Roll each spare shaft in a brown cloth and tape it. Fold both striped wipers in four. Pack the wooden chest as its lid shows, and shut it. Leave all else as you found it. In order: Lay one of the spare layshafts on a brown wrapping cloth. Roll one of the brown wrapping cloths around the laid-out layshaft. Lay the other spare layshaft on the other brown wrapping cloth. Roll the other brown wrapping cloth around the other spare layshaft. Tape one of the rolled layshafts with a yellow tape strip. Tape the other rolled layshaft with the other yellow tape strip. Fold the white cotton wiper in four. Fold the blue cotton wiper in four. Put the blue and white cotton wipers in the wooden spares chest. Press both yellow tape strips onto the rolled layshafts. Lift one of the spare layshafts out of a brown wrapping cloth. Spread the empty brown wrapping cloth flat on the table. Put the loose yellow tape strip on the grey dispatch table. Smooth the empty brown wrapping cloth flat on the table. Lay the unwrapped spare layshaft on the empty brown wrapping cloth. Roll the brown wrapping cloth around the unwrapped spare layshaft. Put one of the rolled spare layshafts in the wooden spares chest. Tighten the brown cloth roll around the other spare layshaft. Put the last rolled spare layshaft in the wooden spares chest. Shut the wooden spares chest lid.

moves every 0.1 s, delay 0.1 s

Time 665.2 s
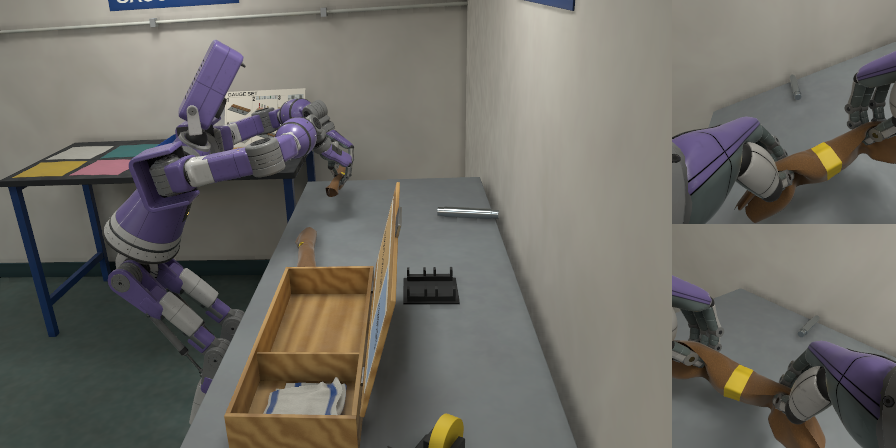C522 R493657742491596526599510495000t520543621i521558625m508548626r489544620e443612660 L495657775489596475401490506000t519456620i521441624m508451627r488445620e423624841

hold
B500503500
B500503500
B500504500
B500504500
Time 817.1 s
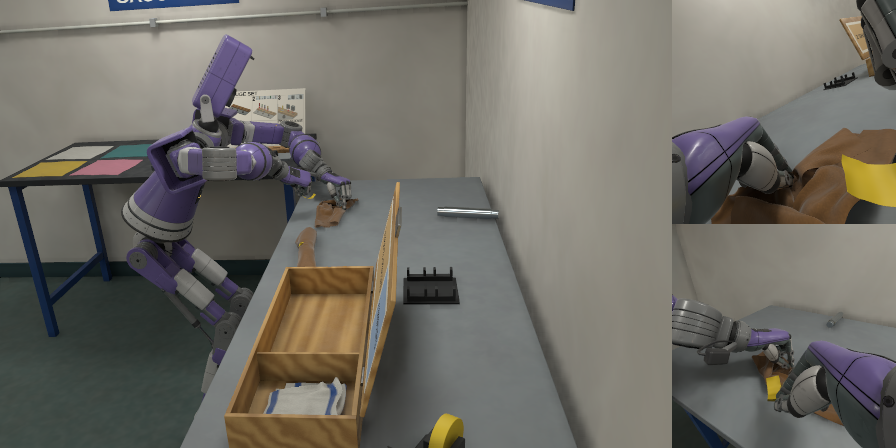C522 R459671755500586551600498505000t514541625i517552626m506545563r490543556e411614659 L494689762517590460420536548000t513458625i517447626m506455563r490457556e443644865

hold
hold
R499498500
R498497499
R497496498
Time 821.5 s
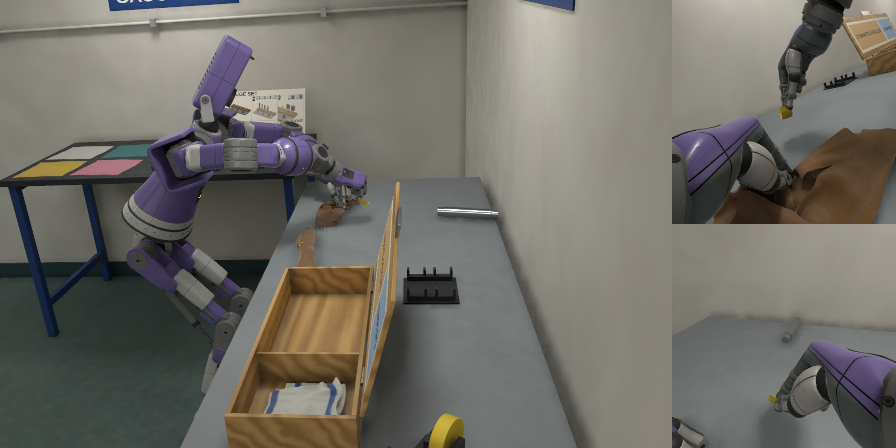C522 R511671739516586548596498471000t514541625i517551626m506545563r490543556e427612672 L494689763517590460420536548000t513458625i517447626m506455563r490457556e443645865

R525509512500506500500
R523511514500505500500
R522512514500505499500
R520515513500505499500
R517518512500505500500
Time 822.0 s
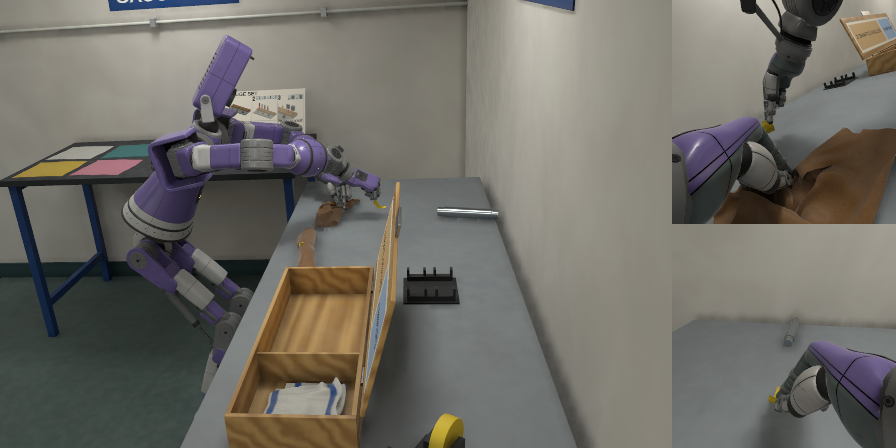C522 R522676746520586547593498463000t514541625i517551626m506545563r490543556e435616681 L494689763517590460420536548000t513458625i517447626m506455563r490457556e444645865

R513519510500504500500
R509520506
R505516502e505507507
R502512502
R501506501
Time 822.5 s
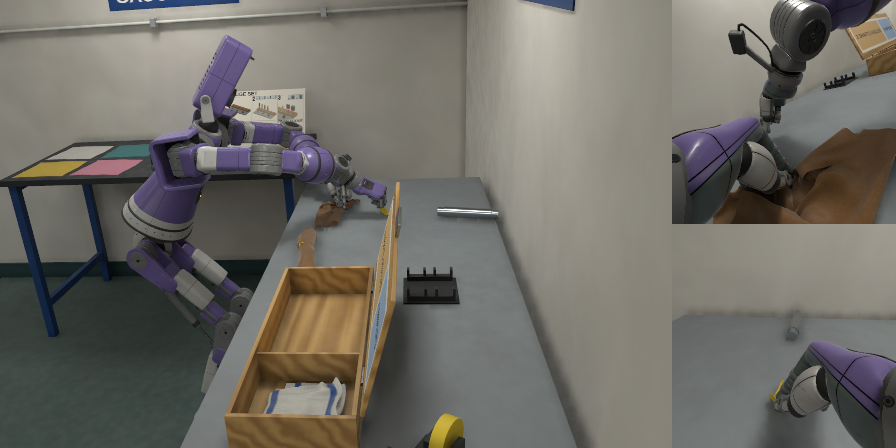C522 R527685750522586546591498459000t514541625i517551626m506545563r490543556e440622689 L494689763517590460420536548000t513458625i517447626m506455563r490457556e444645865

hold
hold
hold
hold
hold
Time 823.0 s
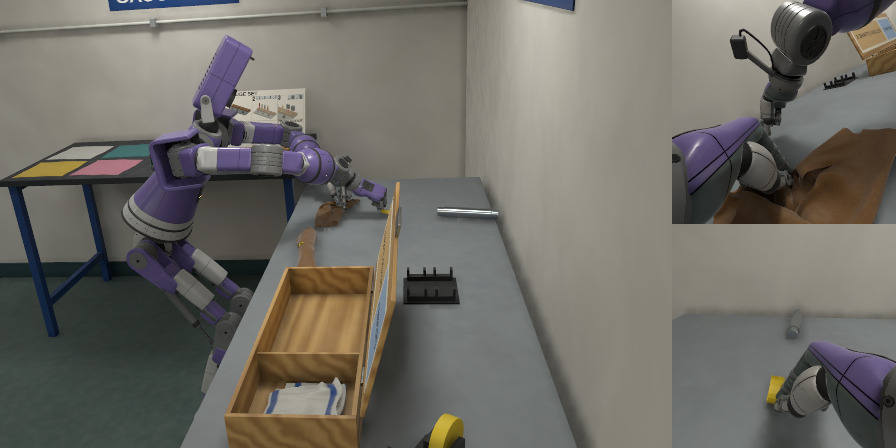C522 R527686750522586546591498459000t514541625i517551625m506545563r490543556e440622689 L494689763517590460420536548000t513458625i517447626m506455563r490457556e444645865

hold
hold
hold
hold
hold
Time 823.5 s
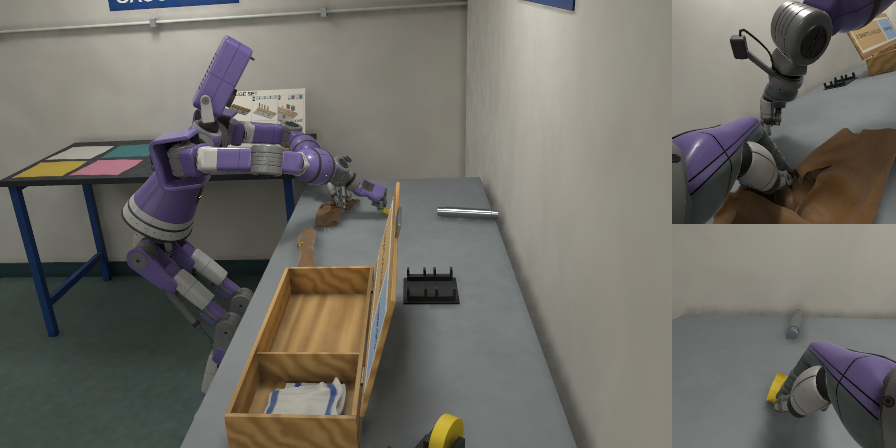C522 R527686750522586546591498459000t514541625i517551625m506545563r490543556e440622689 L494689763517590460420536548000t513458625i517447626m506455563r490457556e444645865

R500500500
hold
hold
hold
hold
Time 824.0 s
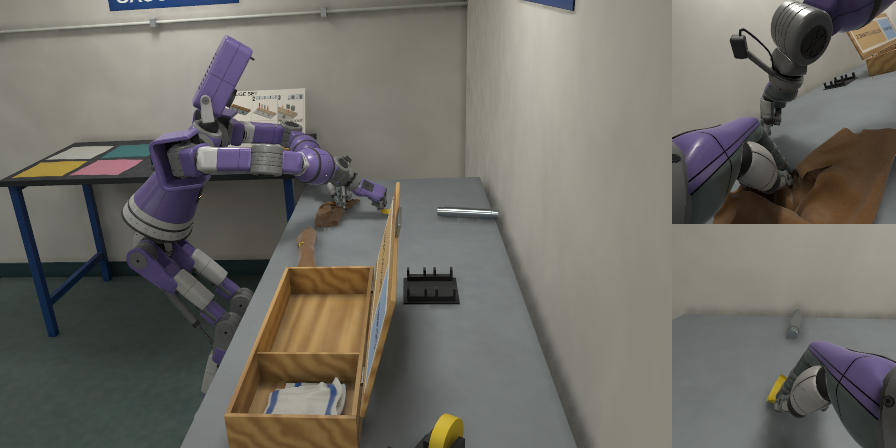C522 R527686750522586546591498459000t514541625i517551625m506545563r490543556e440622689 L494689763517590460420536548000t513458625i517447626m506455563r490457556e444645865

hold
hold
hold
hold
hold
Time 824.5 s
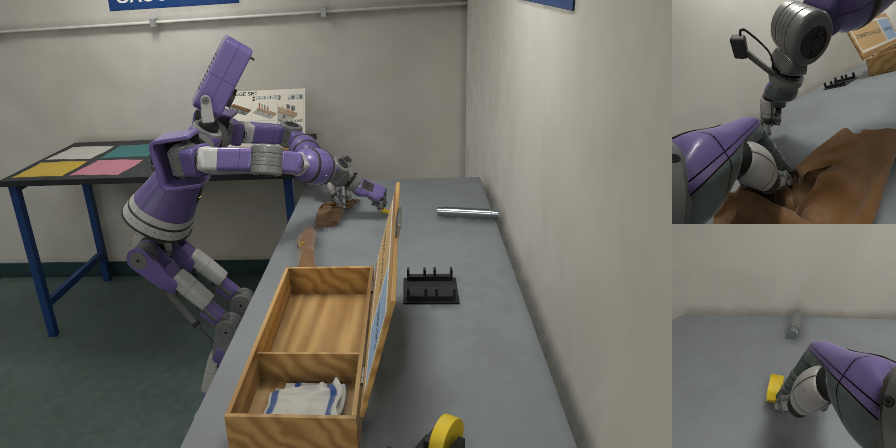C522 R527686750522586546591498459000t514541625i517551625m506545563r490543556e440622689 L494689763517590460420536548000t513458625i517447626m506455563r490457556e444645865

hold
hold
hold
hold
hold
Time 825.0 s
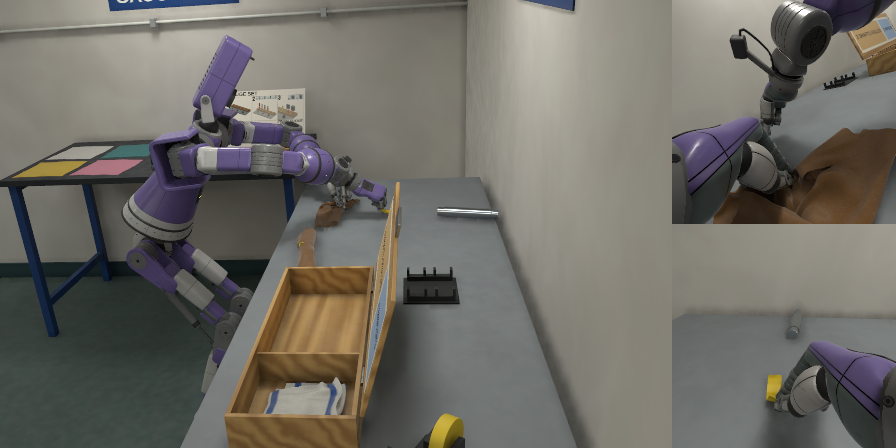C522 R527686750522586546591498459000t514541625i517551625m506545563r490543556e440622689 L494689763517590460420536548000t513458625i517447626m506455563r490457556e444645865

hold
Rt505530485i506472485m500500501
Rt503517492i503486493m500499504r500499504
R500501500t502499498i500503499m500500506r500499505
Rt500491500i497513501m500498508r500497507
Rt499489500i493512500m500499508r500498507
Ri496509500r500499505
Rt500497500i499502499
